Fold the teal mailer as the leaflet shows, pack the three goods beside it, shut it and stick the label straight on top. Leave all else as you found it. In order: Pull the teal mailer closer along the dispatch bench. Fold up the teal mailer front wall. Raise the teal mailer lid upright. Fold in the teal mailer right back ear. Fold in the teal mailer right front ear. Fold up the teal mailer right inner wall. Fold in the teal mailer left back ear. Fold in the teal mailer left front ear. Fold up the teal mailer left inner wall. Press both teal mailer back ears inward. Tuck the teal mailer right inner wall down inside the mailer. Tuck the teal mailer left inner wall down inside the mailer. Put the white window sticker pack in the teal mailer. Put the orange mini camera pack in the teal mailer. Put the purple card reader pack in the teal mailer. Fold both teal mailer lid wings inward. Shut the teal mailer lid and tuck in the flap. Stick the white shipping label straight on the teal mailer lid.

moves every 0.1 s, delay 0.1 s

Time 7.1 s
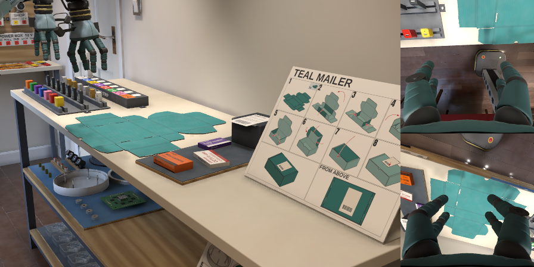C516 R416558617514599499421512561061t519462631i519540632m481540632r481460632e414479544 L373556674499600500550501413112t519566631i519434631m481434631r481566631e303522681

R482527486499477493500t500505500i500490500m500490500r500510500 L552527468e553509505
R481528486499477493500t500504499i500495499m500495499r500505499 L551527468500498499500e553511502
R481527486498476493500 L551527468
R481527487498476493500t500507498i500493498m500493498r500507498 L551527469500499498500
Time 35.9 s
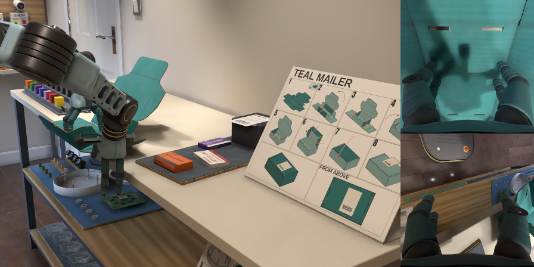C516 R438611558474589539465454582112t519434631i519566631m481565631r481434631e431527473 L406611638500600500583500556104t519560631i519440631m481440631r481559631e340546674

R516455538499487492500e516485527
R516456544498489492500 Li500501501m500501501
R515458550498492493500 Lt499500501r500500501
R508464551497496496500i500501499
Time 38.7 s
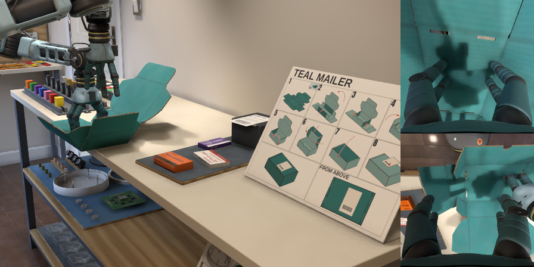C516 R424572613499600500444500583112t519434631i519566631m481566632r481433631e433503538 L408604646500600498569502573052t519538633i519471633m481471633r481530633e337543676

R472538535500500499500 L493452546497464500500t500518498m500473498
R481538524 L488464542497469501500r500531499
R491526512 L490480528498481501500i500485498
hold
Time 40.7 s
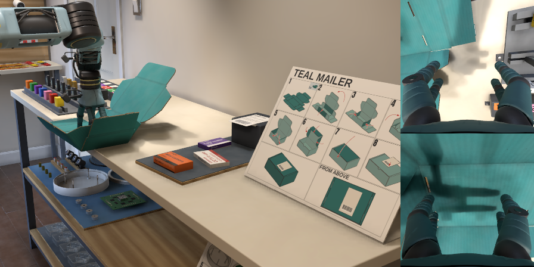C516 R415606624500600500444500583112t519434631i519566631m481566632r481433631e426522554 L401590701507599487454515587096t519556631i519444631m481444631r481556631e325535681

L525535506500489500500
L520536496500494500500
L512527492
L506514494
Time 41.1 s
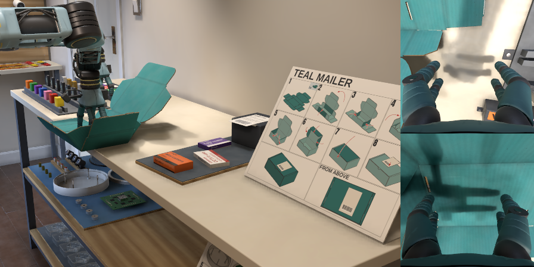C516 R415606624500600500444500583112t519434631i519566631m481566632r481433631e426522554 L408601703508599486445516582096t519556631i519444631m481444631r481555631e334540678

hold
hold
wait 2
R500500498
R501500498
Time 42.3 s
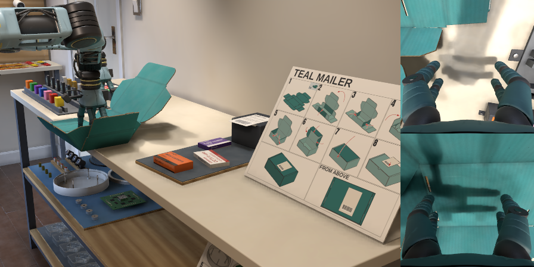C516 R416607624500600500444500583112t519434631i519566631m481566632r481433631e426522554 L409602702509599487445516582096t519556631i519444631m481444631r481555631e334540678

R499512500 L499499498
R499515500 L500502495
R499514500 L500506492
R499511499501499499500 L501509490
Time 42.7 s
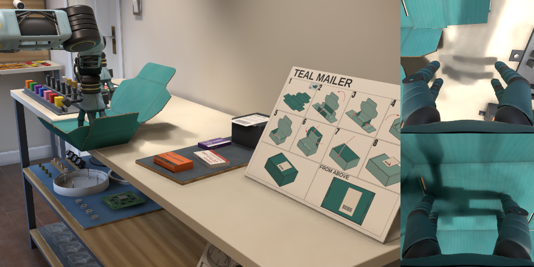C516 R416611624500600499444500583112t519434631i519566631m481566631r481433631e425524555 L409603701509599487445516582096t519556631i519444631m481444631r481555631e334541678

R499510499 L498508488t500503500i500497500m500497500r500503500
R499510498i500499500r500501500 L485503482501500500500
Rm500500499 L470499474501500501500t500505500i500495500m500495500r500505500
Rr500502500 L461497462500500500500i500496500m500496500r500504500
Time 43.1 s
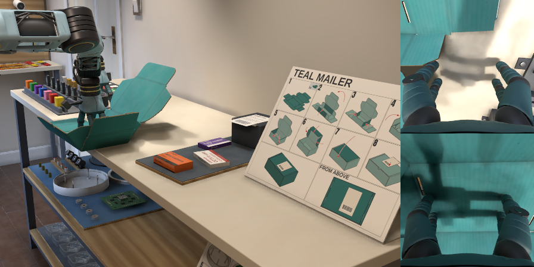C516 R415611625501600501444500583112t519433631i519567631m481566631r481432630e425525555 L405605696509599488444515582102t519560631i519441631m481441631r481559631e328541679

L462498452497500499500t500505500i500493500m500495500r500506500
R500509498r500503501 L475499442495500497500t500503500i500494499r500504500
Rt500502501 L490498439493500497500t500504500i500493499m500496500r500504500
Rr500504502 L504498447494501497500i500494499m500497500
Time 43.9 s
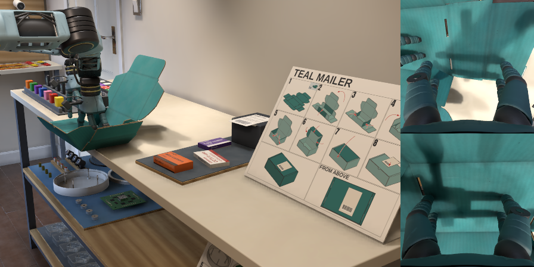C516 R416611624500600500444500583112t519434631i519567630m481567630r481433630e425525555 L393603671513597482446522581112t519566631i519432631m481435631r481566631e310538680

Ri500497502r500504502 L441491526i500502500
Rr500505502 L438492516m500500499
Ri500497502 L436493505m500501500
L436496494500500501500
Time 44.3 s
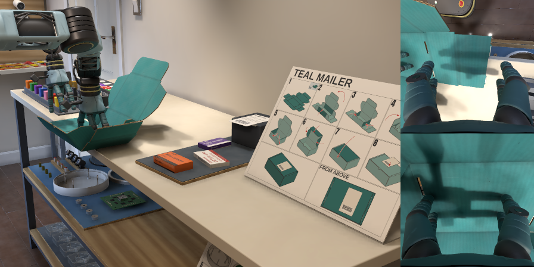C516 R416611625500600500444500583112t519433631i519567631m481567631r481433631e425525555 L372600678513598482445522581112t519566631i519434631m481433631r481566631e292526678

Ri500496501m500498501 L437500486e456458477
Rt499503501 L442507475e461463475
Rr500506502 L449513466500500501500
Rt499503502i500496502 L468518457
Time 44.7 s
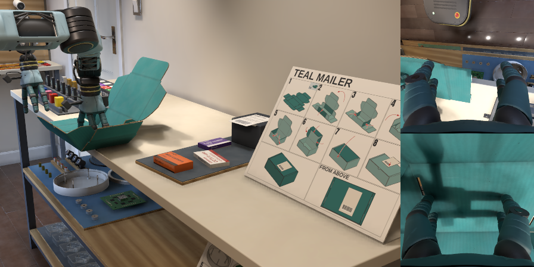C516 R415611625501600500444500583112t518434631i519567631m481567631r481433631e425525555 L351602671513598483445521581112t519566631i519434631m481434631r481566631e278512670

L489519457
Ri500495502m500498502 L519512480
Rr500506503 L543502507
L559497517
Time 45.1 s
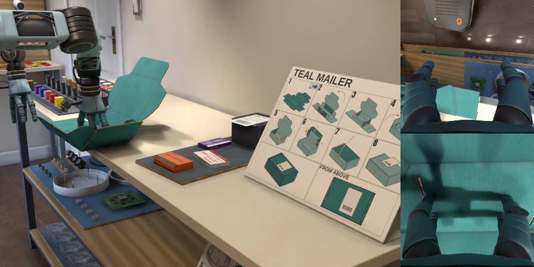C516 R415611624501600500444500583112t518434631i519567631m481567631r481434631e425525555 L353606663512598483445521581112t519566631i519434631m481434631r481566631e280515672

Rt500503501i500495502m500497501 L565497509
Rt500504501i500495502 L566497491
L561497477
Rt500504501r500507502 L546496474
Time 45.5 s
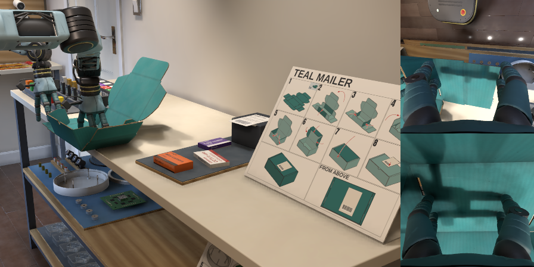C516 R415611625501600501444500583112t518433631i519567631m481566631r481433631e425525555 L375605663512598482445521581112t519566631i519435631m481435631r481566631e296530679

L526498481i500499500
Rm500497500 L501498503499498499500i500496499
Ri500494502r500507502 L482498526496496499500i500496499
L470498542494494498500i500497499
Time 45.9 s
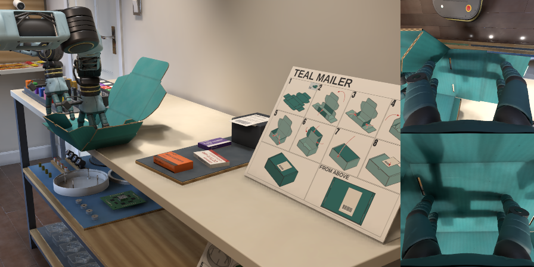C516 R416611624501600500444500583112t519434631i519567631m481567631r481433631e425525555 L379604661512597481444522580112t519566631i519434631m481434631r481566631e298532679

L465499547494494498500
L461501545494494498500i500500499
Rt500504502m500497502 L457503540495494498500i500501500
Rr500508503 L453506536494494498500
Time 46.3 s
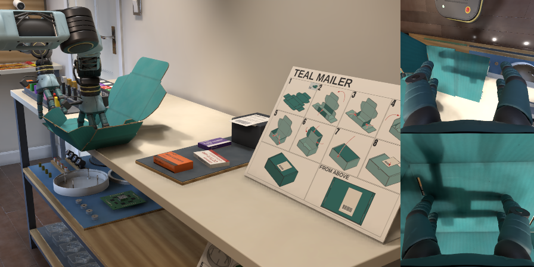C516 R415611625500600500444500583112t519433631i519567631m481566630r481433631e425525555 L366604677517595475439530573112t519566631i519434631m481434631r481566631e288523676

Ri500493503 L451509532494494498500
L454514528493494498500
Rm500496502 L460521524493495498500
Rt500505502 L470529519491495497500
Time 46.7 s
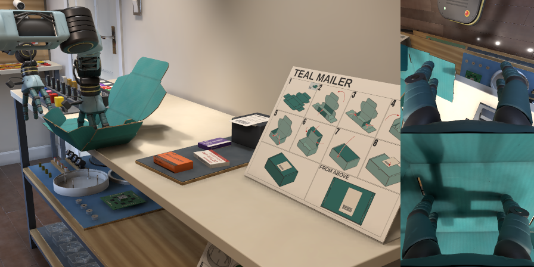C516 R415611624501600500444500583112t519434631i519567631m481567631r481434631e425525555 L350609687522592468435538566112t519566631i519434631m481434631r481566631e282517673

L479534515491496496500
L488526509493497497500
Rr500508503 L495514504
hold
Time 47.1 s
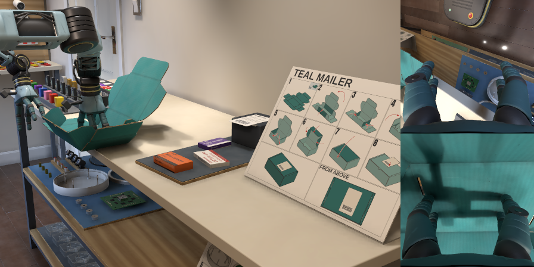C516 R415611625501600500444500583112t519434631i519567631m481566631r481434631e425525555 L345618691527588461434546560112t519566631i519434631m481434631r481566631e285521675

Ri500492502m500496501
hold
hold
Ri500492503
L501500500
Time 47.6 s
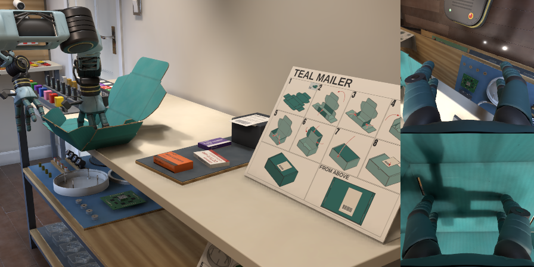C516 R415611625501600500444500583112t519434631i519566631m481566631r481433631e425525555 L345618691526588461434546560112t519566631i519434631m481434631r481566631e285521675

L502500500
Rt500505501m500495502r500509503
hold
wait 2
L502513498
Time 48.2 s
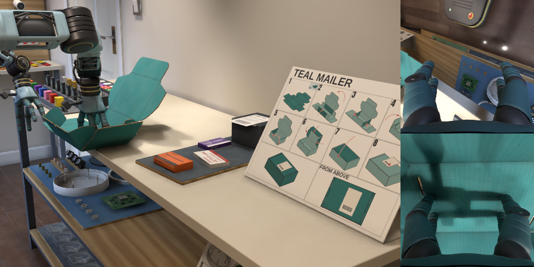C516 R416611625501600500444500583112t519434631i519567631m481566631r481434631e425525555 L345618691526588461434546560112t519566631i519434631m481434631r481566631e285521675

L504523494
Rt499505502 L511524484
L516513477
L515493478
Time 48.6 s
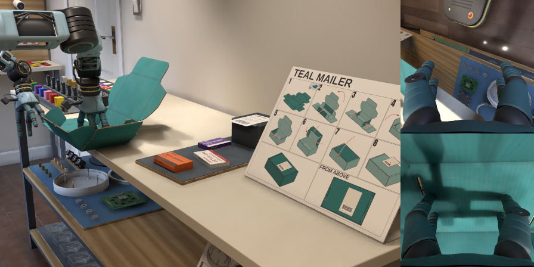C516 R415611625501600500444500583112t518434631i519567631m481566631r481434631e425525555 L347624688526588461434546560112t519566631i519434631m481434631r481566631e287525676

Rt500505503i500491504 L511476485
L509464494501501499500
L513460498501504498500
L523457502503508497500
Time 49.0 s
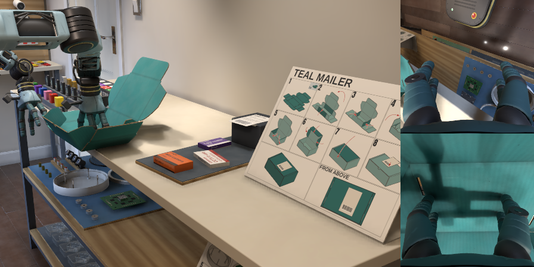C516 R415611625501600500444500583112t518434631i519566631m481566631r481434631e425525555 L351617683526589462435545560112t519566631i519434631m481435631r481566631e284520674

Ri500491503m500495502r500509503 L533455503506512497500
L541454501508513498500
L546456498508512499500
Ri500491503 L550460493506508501500
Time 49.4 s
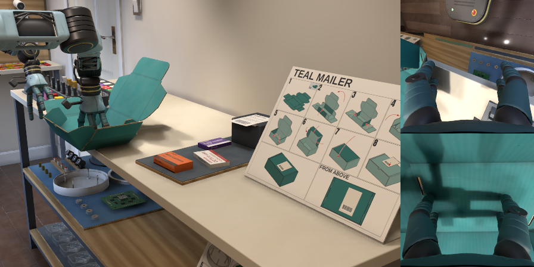C516 R416611625500600500444500583112t519434631i519566631m481566631r481434631e425525555 L362601684524591465445542572112t519566631i519435631m481434631r481566631e286520675

Rt500506501 L550464489505504501500i500498500
L544471479503501501500
L536478471
L529487465i500498499e517509506
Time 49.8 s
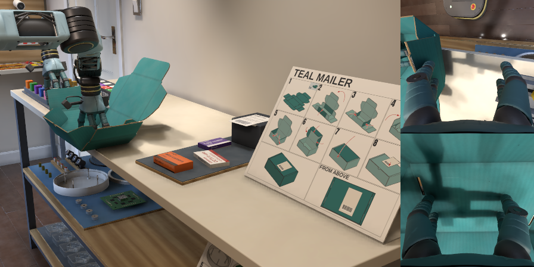C516 R416611625500600500444500583112t519434631i519566631m481566631r481434631e425525555 L378590680521593469448537577112t519566631i519435632m481435631r481566631e294526679

Rt499505502 L524494466e516506505
L522499468
L520502471i500497499
Ri500490502 L518506473i500497499
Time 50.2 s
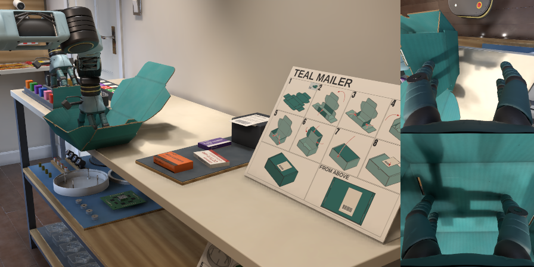C516 R416611625501600501444500583112t518434631i519566631m481566631r481434631e425525555 L386587668521593469448537577112t519566631i519435632m481434631r481566631e299529680

L517510475
L515516478i500497498
Rr500509504 L512517482
L506506492503500502500i500499499
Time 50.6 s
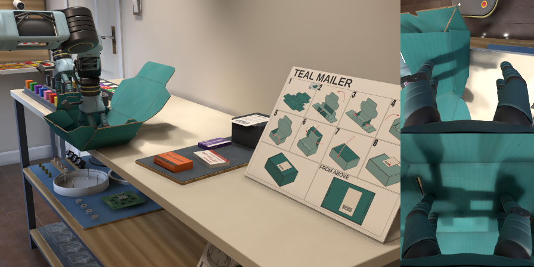C516 R416611625501600500444500583112t518434631i519566630m481566631r481434631e425525555 L391591660521593469448538577112t519566631i519432630m481434631r481566631e304533681

Rt500506503i500491504 L499491501506499504500
L495479508508500506500i500502501
Rr500510503 L493473510509500506500t500494500i500509501m500506500r500494500
L493470510509500507500t500488500i500514501m500512500r500488500
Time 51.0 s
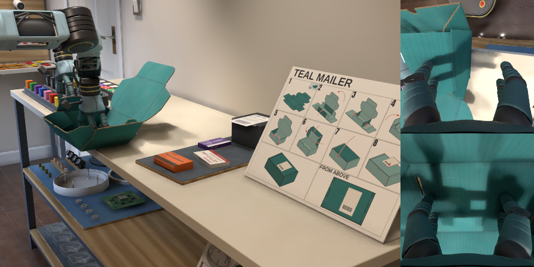C516 R416611625501600500444500583112t519434631i519566631m481566631r481434632e425525555 L391588661517595475447531579112t519566631i519434631m481434631r481566631e306532681

L494468509510500507500t500489500i500512500m500512500
R499510498500499501500 L495467508510500507500t500489500i500511500m500511500r500489500
L496468508510500507500t500489500i500510500m500510500r500489500
L503474506506501505500t500489500i500511500m500511500r500489500
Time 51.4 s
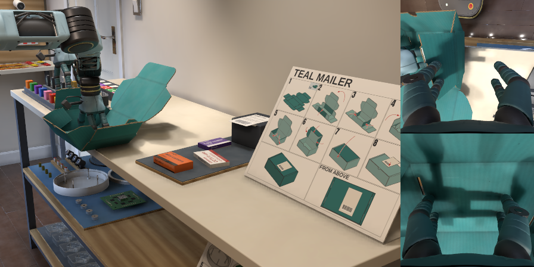C516 R416611625501600500444500583112t519434631i519566631m481566631r481434631e425525555 L389578664510598486445518581087t519552632i519449631m481449632r481553631e308530682

Ri500490503 L510482504501503502500t500489500i500511500m500510500r500489500
Rr500509502 L515490503498504500500t500489500i500510500m500510500r500489500
Rt500505501 L517494503497504500500t500489500i500511500m500511500r500489500
L517498503497504500500t500489500i500511500m500511500r500489500
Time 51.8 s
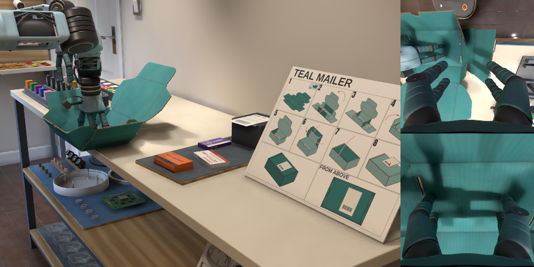C516 R416611625500600500444500583112t519434631i519566631m481566631r481434631e425525555 L392572666507599487447515584061t519538632i519461632m481460632r481541632e314530682

L516501503497504500500t500488499i500511499m500511499r500489499
Rm500495503 L515505504497504499500t500495499i500511499m500511499r500488499
L515508504497504499500t500494500i500506500m500506500r500495500
L515511505497504499500t500497500i500504500m500505500r500495500
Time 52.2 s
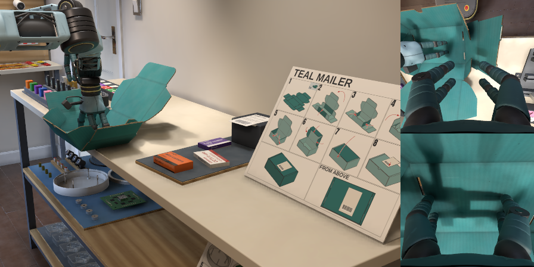C516 R416611625500600500444500583112t519434631i519566631m481566631r481434631e425525555 L397572667507598483451518585038t519527631i519473631m481472631r481528631e319532682

Ri500490504r500508504 L514512505497504499500i500504499m500504499r500496499
Rm500495502 L514513505497504499500t500491497i500513496m500514496r500486496
L514513505497504499500t500499500i500501500m500501500r500498500
Rt499505502m500495501 L515513505497504499500t500501501i500498501
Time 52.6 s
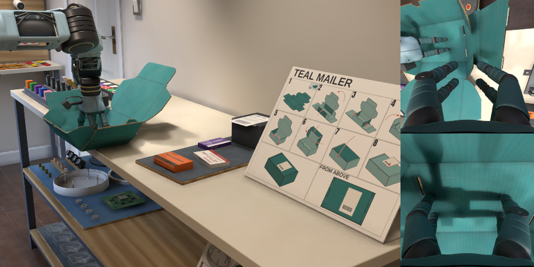C516 R416611625500600501444500583112t519434631i519566631m481566632r481434631e425525555 L402576669506597479455522587024t519521630i519481629m481481630r481520629e323534681

Rm500495501r500509503 L515513506497504499500r500505502
Rt499505503 L514513505497504499500
Rm500495501 L514513505497504499500t500501500
Ri500491503 L514514505497504499500
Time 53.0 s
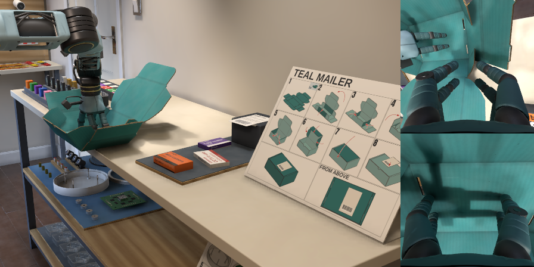C516 R416611625500600501444500583112t518434631i519566632m481566631r481434631e425525555 L407581670506596474460526588031t519523631i519477631m481477631r481523631e328536680

Rt500506502 L514513505497504499500
L510509503
hold
Rr500509502
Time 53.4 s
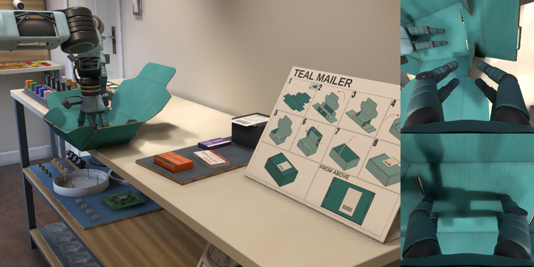C516 R416611625500600500444500583112t519434631i519566631m481566631r481434631e425525555 L411585672506595471464529588031t519524631i519476631m481477631r481524631e332538679

Ri500491502 L500500500500500500500
hold
Rm500496502
L501501499
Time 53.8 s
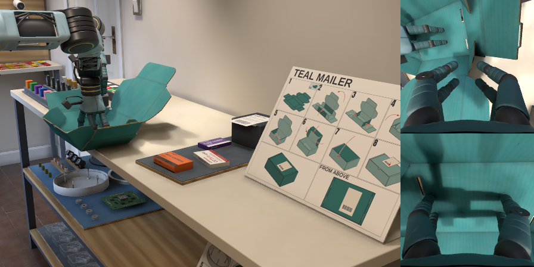C516 R416611625500600500444500583112t519434631i519566631m481566631r481434631e425525555 L411585672506595471464529589031t519524631i519476631m481477631r481524631e332538679

Rt500505501i500491503 L502508498499500502500
Rm500495502r500508503 L503516498497500504500
L501523496497500504500
Rt500505502i500491504 L499527494
L497528492
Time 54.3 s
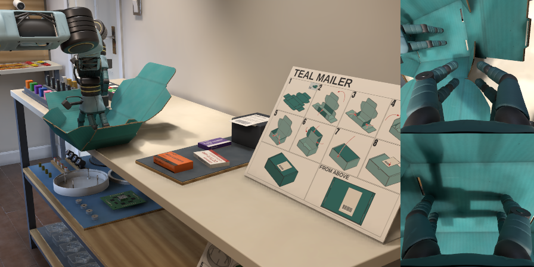C516 R416611625500600500444500583112t519434631i519566631m481566631r481434631e425525555 L411590671502595468463531588031t519524631i519476631m481477631r481524631e334540678

L497527492t500495500i500505500m500505500r500495500
L499519493501498501500
L500510495502497502500t500495500i500505500m500505500r500495500
Rr500508504 L501502497503496502500t500494500i500505500m500505500r500495500
